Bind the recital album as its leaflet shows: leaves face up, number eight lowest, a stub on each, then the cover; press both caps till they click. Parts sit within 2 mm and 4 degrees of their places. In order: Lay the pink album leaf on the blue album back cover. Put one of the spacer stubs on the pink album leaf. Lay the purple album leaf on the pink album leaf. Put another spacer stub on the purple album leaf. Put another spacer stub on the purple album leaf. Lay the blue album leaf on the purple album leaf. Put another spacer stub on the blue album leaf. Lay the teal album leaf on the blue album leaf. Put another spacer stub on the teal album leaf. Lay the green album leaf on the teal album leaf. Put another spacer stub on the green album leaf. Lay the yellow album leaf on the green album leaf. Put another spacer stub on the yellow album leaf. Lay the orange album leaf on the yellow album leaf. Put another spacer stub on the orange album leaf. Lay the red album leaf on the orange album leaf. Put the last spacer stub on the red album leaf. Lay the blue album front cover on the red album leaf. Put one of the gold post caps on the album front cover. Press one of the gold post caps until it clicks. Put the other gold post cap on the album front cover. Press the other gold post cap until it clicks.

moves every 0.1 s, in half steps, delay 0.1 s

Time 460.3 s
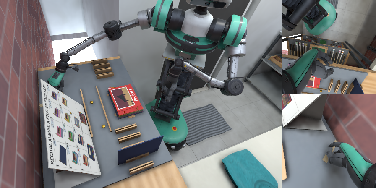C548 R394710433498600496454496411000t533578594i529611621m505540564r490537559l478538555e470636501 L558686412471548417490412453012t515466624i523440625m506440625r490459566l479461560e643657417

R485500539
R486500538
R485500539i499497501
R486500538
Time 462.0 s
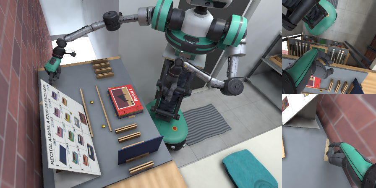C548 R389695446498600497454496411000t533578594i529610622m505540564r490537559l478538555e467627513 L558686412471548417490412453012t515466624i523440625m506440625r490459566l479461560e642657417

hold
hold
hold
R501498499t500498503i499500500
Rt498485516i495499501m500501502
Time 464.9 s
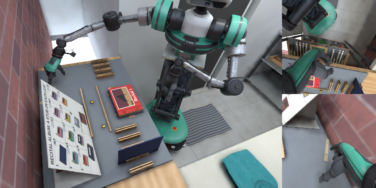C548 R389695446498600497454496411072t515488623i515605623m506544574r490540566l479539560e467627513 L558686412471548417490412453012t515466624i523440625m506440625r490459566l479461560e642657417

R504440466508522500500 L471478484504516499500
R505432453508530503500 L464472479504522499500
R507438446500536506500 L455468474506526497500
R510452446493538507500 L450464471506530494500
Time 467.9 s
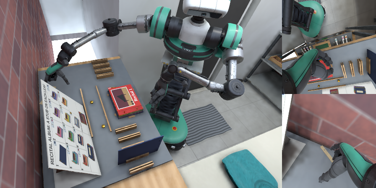C548 R397686426507598481404501473072t515488623i515605623m506544574r490540566l479539560e466637513 L533682399435548441469412464012t515466624i523440625m506440625r490459566l479461560e633648403

R493504501500504500500t500511502i500487502
R486510500499510501500t500515501i500482497
R477518499499518501500t500513498i500486495
R469524499500522503500t500509494i500490488
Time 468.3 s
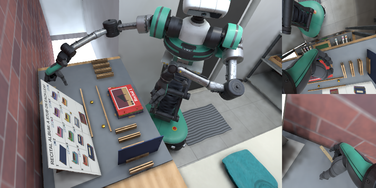C548 R395688426506598480403501477055t515498625i515592625m506544574r490540566l479539560e467639511 L533682399435548441469412464012t515466624i523440625m506440625r490459566l479461560e633648403

R465532501500526503500t500509488i501489486
R465538503501530501500t501510485i501489489
R464534509500532500500t501510488i501491495
R464526512500532500500t501511494i500498499
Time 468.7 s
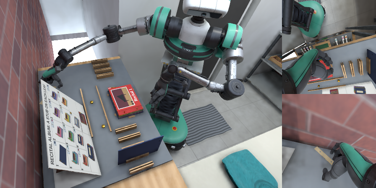C548 R388695426501598480400500496033t516512613i516576609m506544574r490540566l479539560e468644502 L533682399435548441469412464012t515466624i523440625m506440625r490459566l479461560e633648403

R470518512501528499500t499503500i500499500
R477512511500522500500t500504499i501493498m500500498r500500498l500500499
R484510510501514501500t500502499i500498500m499500500r500499500l499500500
R490508507501508501500t500500499i500499500m500500501r500500501l500500501
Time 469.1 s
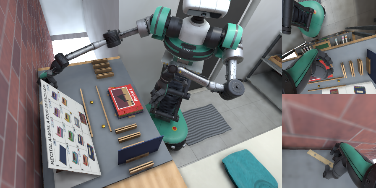C548 R381700429498598479401502516022t516521607i517571607m506544574r490540566l479539559e470645493 L533682399435548441469412464012t515466624i523440625m506440625r490459566l479461560e633648403

R496504504t501506498i501496499m500500499r500500499l500500499
Rt500501500i500501500m501500500r500501500l501500500
hold
Ri499503501m500500501r500500501
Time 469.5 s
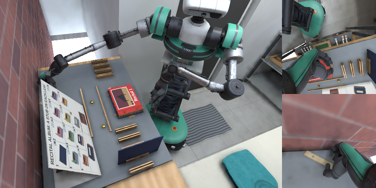C548 R380702430497598480402501520015t517525606i518567607m506544573r490540565l479539559e470645490 L533682399435548441469412464012t515466624i523440625m506440625r490459566l479461560e633648403

hold
hold
R500518500
R501538501499502501500
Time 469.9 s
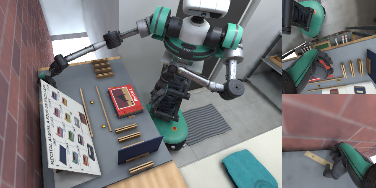C548 R379702430497598480402501520019t516523606i517570608m506544574r490540566l479539560e470645490 L533682399435548441469412464012t515466624i523440625m506440625r490459566l479461560e633648403

R503542500
R501536501
R501528499
R501520501
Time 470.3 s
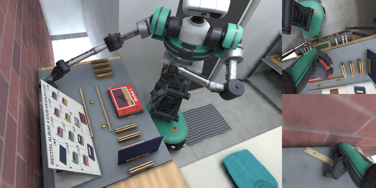C548 R380711430497598480402501520019t516523606i517570608m506544574r490540566l479539560e472648487 L533682399435548441469412464012t515466624i523440625m506440625r490459566l479461560e633648403

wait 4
Rt500500501
hold
Ri500501501
hold
Rt500502501i500498501
Rt500505500i500495500
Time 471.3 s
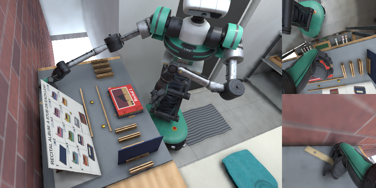C548 R380712430496598479402501520018t517524606i517570607m506544574r490540566l479539560e473648486 L533682399435548441469412464012t515466624i523440625m506440625r490459566l479461560e633648403

hold
Ri501495500
R499506501t501503500i501495500
Rt501503500
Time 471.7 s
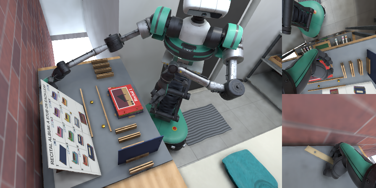C548 R380712429497598479402501520013t517526606i518565608m506544574r490540566l479539560e473648486 L533682399435548441469412464012t515466624i523440625m506440625r490459566l479461560e633648403

Rt500503500i500495500
Rt500504500i500495500
Rt500505500
Rt500501500i500499500
Rt501504498i501496498m500500498r500500498l500500499
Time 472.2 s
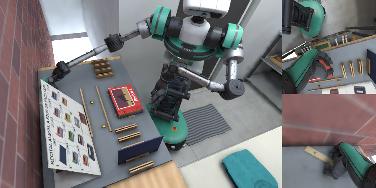C548 R380712429496598479402501520009t517528607i518561608m506544574r490540566l479539560e473648485 L533682399435548441469412464012t515466624i523440625m506440625r490459566l479461560e633648403

Rt501507497i502493496m500500497r500500497l500500497
Ri501492496m500500497r500500497
Rm500500497r500500497l501500497
Rm500500497r500500497
Rm500500497r500500497l501501498
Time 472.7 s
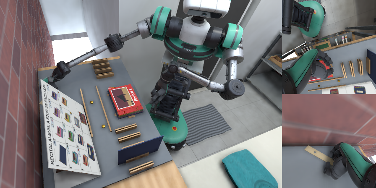C548 R380712429496598479402501520009t518529607i518562608m506544571r490540563l479539556e473648485 L533682399435548441469412464012t515466624i523440625m506440625r490459566l479461560e633648403

Rm500500497r500500497l500500498
R500504503
R500488503m500500497r500501497l500500498 L499498499
R500468503 L500498497
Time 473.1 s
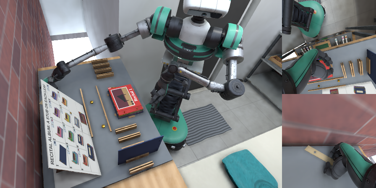C548 R380712429496598479402501520009t518529607i518562608m506544567r491540559l479539554e473648486 L533682399435548441469412464012t515466624i523440625m506440625r490459566l479461560e633648403

R506444503501498499500t499505497i501492497m500500497l500501498 L503498494
R517424503504494499500t499503498i501495498m500501498r499501499 L504498493
R537408506511486497500t499502498r499502499l500501500 L504496493
R558398508517478495500t499503498i501494497l500501500 L504496493
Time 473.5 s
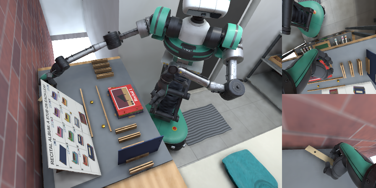C548 R381702430497598481402501519009t518530607i518562608m506544563r490541557l479540552e470646493 L533682398435548441469412464012t515466624i523440625m506440625r490459566l479461560e634648403

R573400507519470491500t499504497 L503498492
R583410503517464486500i501493496 L504498490
R592418498517458483500t500505497i502492496e490456548 L506498489
R601426492516454479500t500506496i502491495l500501499 L506498489
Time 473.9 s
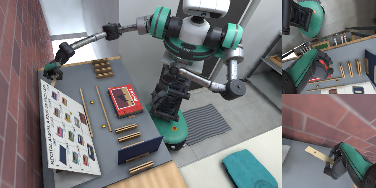C548 R396681432504600493400504498009t518530607i518562608m506545563r490543556l478541551e467639507 L534682396435548441469412464012t515466624i523440625m506440625r490459566l479461560e635648403

R606436487512448475500 L506498489
R609446481509444472500 L506498486
R611458474505442470500 L506498486
R611468469502440470500 L506498486
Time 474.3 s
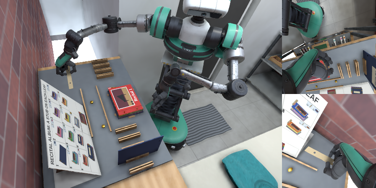C548 R419668430519598508409520463009t518530607i518562608m506545563r490543556l478542551e465632512 L535682394435548441469412464012t515466624i523440625m506440625r490459566l479461560e636648402

R611480463498438469500 L505498485
R610488459495438469500 L506498486
R610498456491438470500 L506498489
R610506453485438473500 L506498489
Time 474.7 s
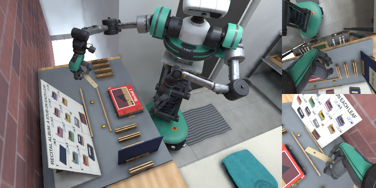C548 R444663423533592519440536428009t518530607i518562608m506545563r490543556l478542551e466635508 L537682390435548441469412464012t515466624i523440625m506440625r490459566l479461560e638647402

R610516450482438476500 L505498487
R609526449481440480500 L504498490
R609534449478442485500e518542469 L503498492
R607542450475444491500 L503498492
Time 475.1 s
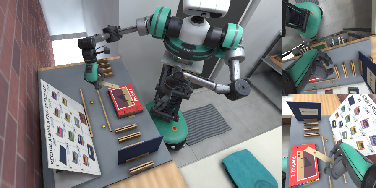C548 R467667413538589526485533407009t518530607i518562608m506545563r490543556l478542551e468644500 L538682388435548441469412464012t515466624i523440625m506440625r490459566l479461560e639647402

R604552453470450498500 L504498493
R601562458467454504500 L503498494
R590572467467460509500 L503496494
R577578473471468514500
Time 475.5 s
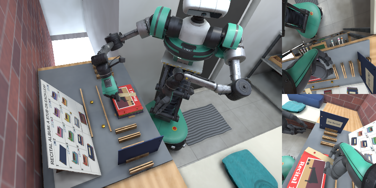C548 R490679402529593521524514404009t518530607i518562608m506545563r490543556l478542551e473653495 L538682386435548441469412464012t515466624i523440625m506440625r490459566l479461560e640647402

R551568484480480511500 L501498499
R526552495487490507500 L501498499
R508528500
R503508500t498503498i501493497
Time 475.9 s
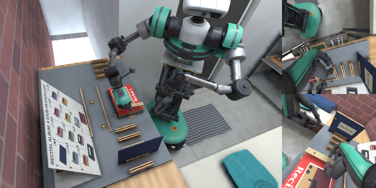C548 R501694398519598510539502408009t518530607i518562608m506545563r490543556l478542551e477660497 L539682386435548441469412464012t515466624i523440625m506440625r490459566l479461560e641646402

Rt498501498i500495497 L500498500
R500498500m500500501l501499501
Ri501495497r500500501
Rm500500502l501499502
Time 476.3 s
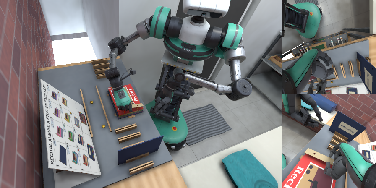C548 R501695398519598509539501408009t517529607i518562608m506545563r490543556l478542551e477661497 L539682385435548441469412464012t515466624i523440625m506440625r490459566l479461560e641646402

hold
hold
R500504497503502492500
R500510494506502483500
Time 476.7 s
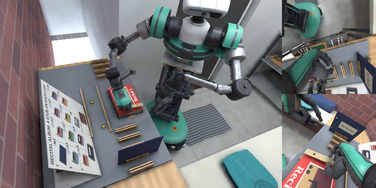C548 R501695398519598509539501408009t517529607i518562608m506545565r490543557l479541553e477661497 L539682386435548441469412464012t515466624i523440625m506440625r490459566l479461560e641646402

R500512494507502482500
R499510496506500486500
R500504497503500492500
R500500500
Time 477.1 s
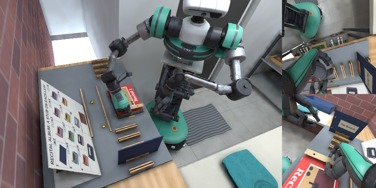C548 R501698397531594514539501408009t517529607i518562608m506545565r490543557l479541553e479663495 L539682385435548441469412464012t515466624i523440625m506440625r490459566l479461560e641646402

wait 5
R499498501
hold
hold
hold
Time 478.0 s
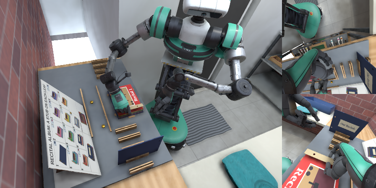C548 R501698397532594514538501408009t517529607i518562608m506545565r490543557l479541553e479663495 L539682386435548441469412464012t515466624i523440625m506440625r490459566l479461560e641646402

R501508501501502499500
R501518501
R500518500
R500512500
